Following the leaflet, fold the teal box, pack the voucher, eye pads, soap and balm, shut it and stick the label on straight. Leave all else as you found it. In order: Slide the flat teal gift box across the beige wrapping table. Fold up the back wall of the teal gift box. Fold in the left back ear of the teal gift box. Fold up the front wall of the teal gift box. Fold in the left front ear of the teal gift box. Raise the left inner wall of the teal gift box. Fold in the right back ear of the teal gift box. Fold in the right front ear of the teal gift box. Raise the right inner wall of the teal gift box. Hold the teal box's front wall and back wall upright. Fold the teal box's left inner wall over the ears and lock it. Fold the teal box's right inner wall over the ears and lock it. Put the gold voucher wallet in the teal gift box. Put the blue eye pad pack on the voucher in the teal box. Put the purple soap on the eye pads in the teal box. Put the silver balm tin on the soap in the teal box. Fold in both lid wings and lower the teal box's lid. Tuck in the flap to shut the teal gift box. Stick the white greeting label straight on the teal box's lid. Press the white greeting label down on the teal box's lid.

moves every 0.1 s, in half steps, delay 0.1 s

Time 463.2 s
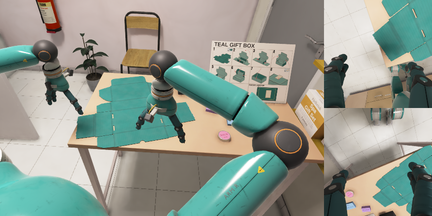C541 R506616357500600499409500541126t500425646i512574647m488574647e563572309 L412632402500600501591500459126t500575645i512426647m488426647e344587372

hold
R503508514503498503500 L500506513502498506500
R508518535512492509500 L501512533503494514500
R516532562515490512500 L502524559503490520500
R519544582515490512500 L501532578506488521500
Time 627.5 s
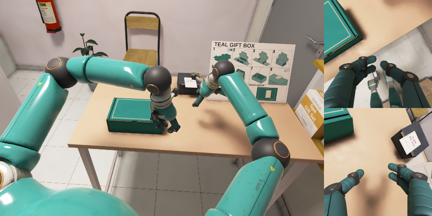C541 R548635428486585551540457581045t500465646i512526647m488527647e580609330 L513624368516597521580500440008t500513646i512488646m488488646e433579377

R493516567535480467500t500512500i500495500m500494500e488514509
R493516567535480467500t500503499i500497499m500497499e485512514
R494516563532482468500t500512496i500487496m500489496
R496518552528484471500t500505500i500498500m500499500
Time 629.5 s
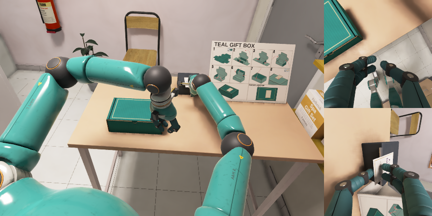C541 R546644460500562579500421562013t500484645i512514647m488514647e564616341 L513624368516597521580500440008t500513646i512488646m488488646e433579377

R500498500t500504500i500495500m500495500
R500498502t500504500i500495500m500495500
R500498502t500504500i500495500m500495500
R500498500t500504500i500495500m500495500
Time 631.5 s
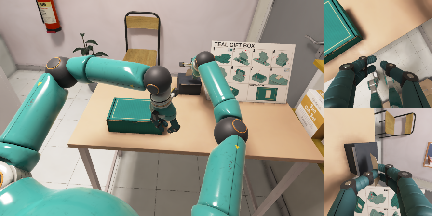C541 R546621462500562579500421562000t500494643i512504646m488506646e557603344 L513624367516597521580500440008t500513646i512488646m488488646e433579377

R500502500
hold
L497500503t500504500i500495500m500495500
L481498523496496499500t500512500i500487500m500487500
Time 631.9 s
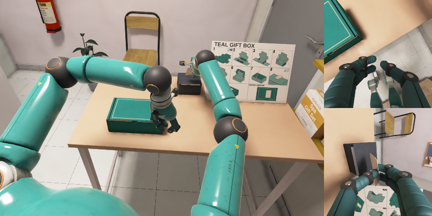C541 R546621462500562579500421562000t500494643i512504646m488506646e557603344 L513624368516597521580500440010t500514646i512488646m488488646e433579378

L461496546489492496500t500520500i500479500m500479500
L444498569487490497500t500519499i500480500m500480500
R496500499e505494495 L431500584487488497500t500513499m500487500
R481500482 L425500592487488497500t500506500
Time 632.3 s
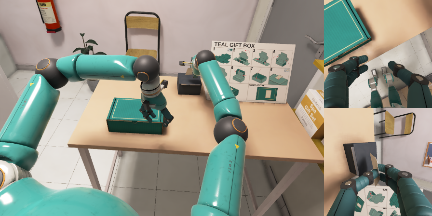C541 R545621462500562579500421562000t500494643i512504646m488506646e557602344 L502624381516598513584493446051t500535645i512467646m488467646e419583381

R461498464t500512494i500488494m500486493 L423500592486488495500
R443500448t500504498i500496498m500495498 L422502590486488495500
R430498436t500499500i500501500m500501500 L420502589487488497500
R424498429500502500500t500498500i500502500m500502500 L418504587489490496500
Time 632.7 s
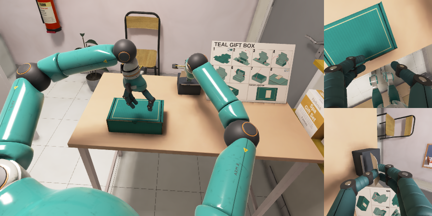C541 R534620452501561579500421561000t500493643i512505646m488506647e566604340 L485624401519598505588485455055t500537646i512464646m488465646e403588382

R422500428t500497500i500503500m500503500e518494490 L419504585493490496500
R418500429t500496500i500504500m500504500e509490494 L419506583495492497500
R418500429t500492501i500508500m500507500e501492498 L422506578496494499500
R420502430t500491502e493494504 L435506563496496499500
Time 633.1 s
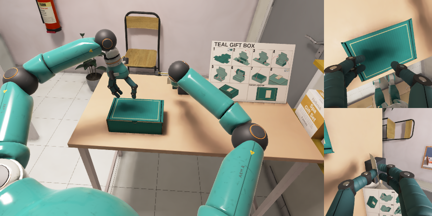C541 R517620436502561579500421561005t500488644i512509646m488511647e568602338 L467625419522598501590480461055t500537646i512464646m488465646e394591381

R420500430t500491502e485490508 L451504546496496499500
R420500428498502500500t500493501 L475502524
R420498428t500495501 L491500506500498500500
R424500431 L500500500
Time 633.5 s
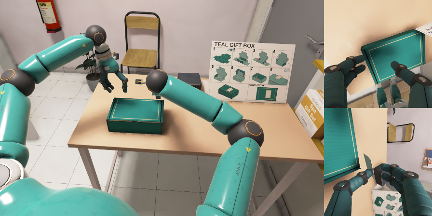C541 R500620421502561579501421561019t500479645i512514646m488514647e564601341 L461626425522597499591479463055t500537646i512464646m488465646e392592380

R430500436
R441502448t500500501
R456502461t500501500e472490511
R477500479500502500500t500502500e483492506
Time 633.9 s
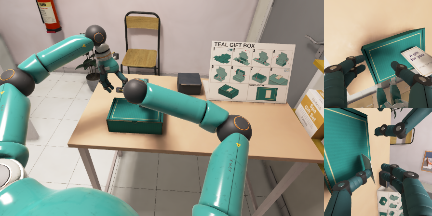C541 R487620409502561579501421561020t500478646i512514646m488514647e557600344 L461626425522598499591479464055t500537646i512464646m488465646e392592380

Rt500503499e494496501 Le500492498
Rt500503499
Rt500503499
hold
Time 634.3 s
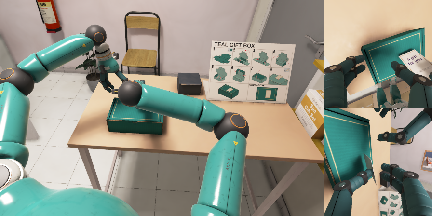C541 R486620408503561579502421561016t500481645i512514646m488514647e556599344 L461626425522598499591479464055t500537646i512464646m488465646e392591380

Rt500502500
R498502500 L498500500
hold
hold
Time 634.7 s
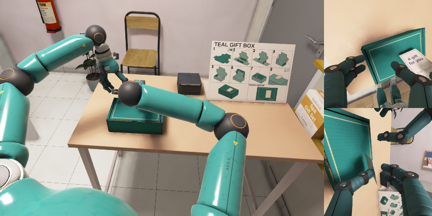C541 R486620408503561579502421561015t500483645i512514646m488514647e556599344 L460626425522598499591479464055t500537646i512464646m488465646e392591380

hold
hold
hold
R500508508503504505500t500499500
R501516514506508509500
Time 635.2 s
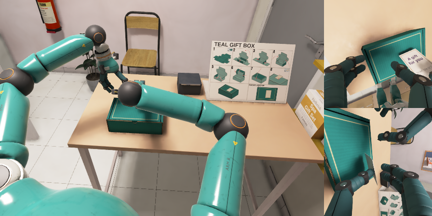C541 R486621409503561579504421561015t500483645i512514646m488515647e556600344 L460626425522598499591479464055t500537646i512464646m488465646e392591380

R504522518506510509500
R504520516506508507500 L504502499
R501522506505506505500 L528506496502500501500
R501522496 L553510492505498503500
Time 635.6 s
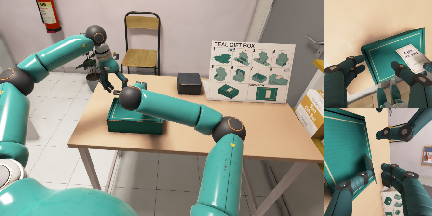C541 R486625412505558582512419557015t500482645i512514646m488515647e555604345 L463626425522598500591480464055t500537646i512464646m488465646e394591380

R502522489 L566510491507498503500
R503522485 L566510491509500502500
R501522485 L566510491509500502500
R499524486e502510500 L566512491509498502500
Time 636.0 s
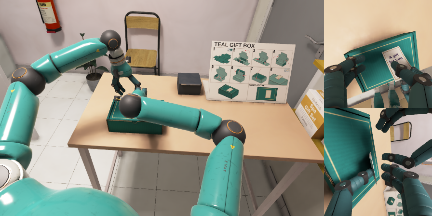C541 R487630409505557582512418556015t500482645i512514646m488515647e557607345 L477629423520598505592484463055t500537646i512464646m488465646e403591383

R499526488e502510500 L566512491508498500500
R500524490e502512500 L566512491508500500500
R499516494e502506500 L566510491507500503500
R500506498 L562512492507498503500
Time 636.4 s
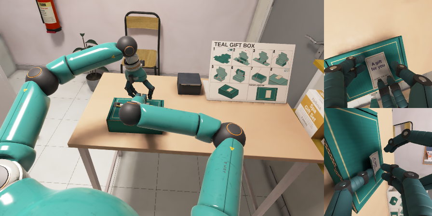C541 R486635407505557582512418556015t500482645i512514646m488515647e557609345 L491631421518598511592487463055t500537646i512464646m488465646e414591384

L538514495
L512518497502500500500
L498518500
L498518500
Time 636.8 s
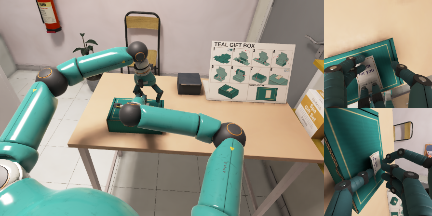C541 R486635407505557582512418556016t500482645i512514646m488515647e557609344 L496635420518597513592488463055t500537646i512464646m488465646e418593384

Rt500500501 L500518500
L500518500
R500502498 L500518500
R500504498 L500518500
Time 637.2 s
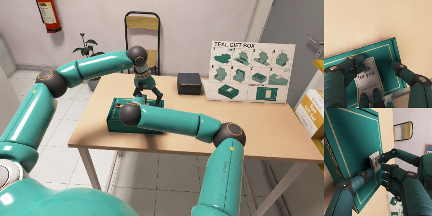C541 R486635407505557582512418556016t500482646i512514646m488515647e557609344 L496638420518597513592488463055t500537646i512464646m488465646e417594384

R500506498 L500514500
R500506498t500500499 L500514500
L502514501497500505500
R500502500 L504518501494502512500m500498502
